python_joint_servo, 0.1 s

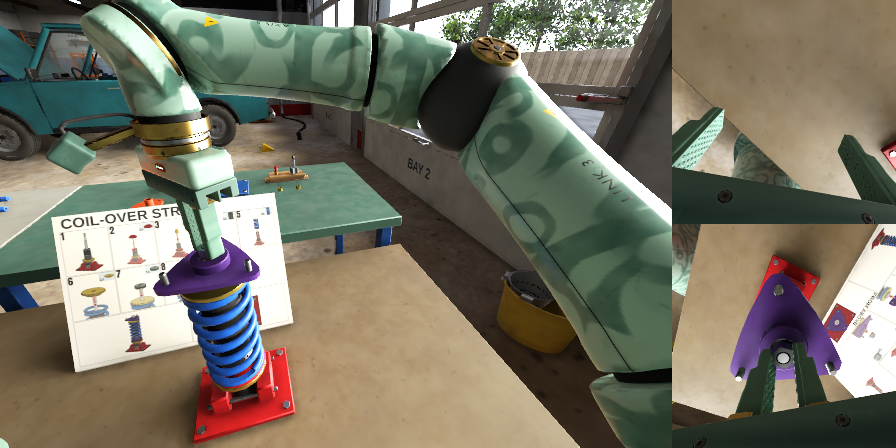R joints 137 16 -100 78 -101 118 -91, 552 -69 321, 0 -1 -100, 93 37 0, 18. L joints 118 53 -103 113 126 -101 111, 501 239 138, 0 0 -100, 35 -94 0, 110. Torso joints 181. Base. Head -33 30. Camera 217 -49 517, 73 -47 -50, -54 -84 0
right.servo_j([2.393, 0.285, -1.752, 1.361, -1.762, 2.054, -1.594])
right.gripper.move(0.018)
left.servo_j([2.056, 0.917, -1.791, 1.974, 2.203, -1.763, 1.942])
left.gripper.move(0.110)
torso.move(0.181)
base.move(0.000, 0.000, 0.000)
head.move(-0.568, 0.518)

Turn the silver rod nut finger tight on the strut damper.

right.servo_j([2.371, 0.286, -1.716, 1.362, -1.807, 2.079, -1.123])
right.gripper.move(0.000)
left.servo_j([2.053, 0.917, -1.791, 1.972, 2.201, -1.762, 1.939])
